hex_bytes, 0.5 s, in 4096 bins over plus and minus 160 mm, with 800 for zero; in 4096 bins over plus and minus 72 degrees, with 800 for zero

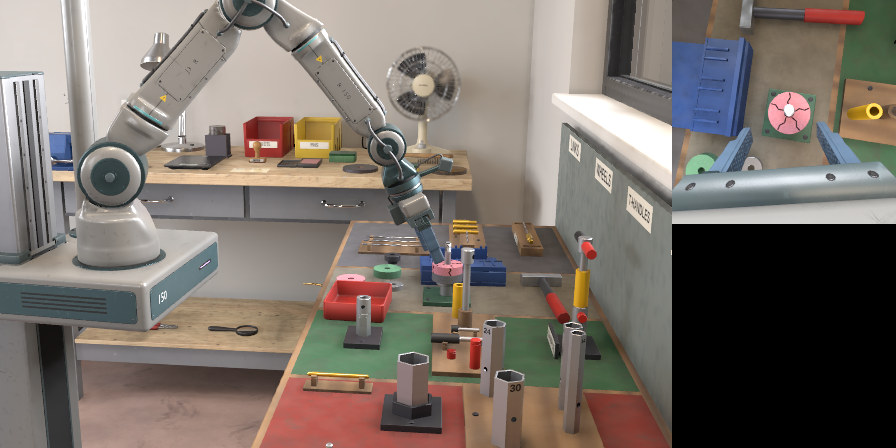R 182 425 1501, 41 91 5, 11 0 -99, 79. Base. Camera 522, 0 24 97, 100 0 0

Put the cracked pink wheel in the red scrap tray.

89E85495C7FD800809482800800800
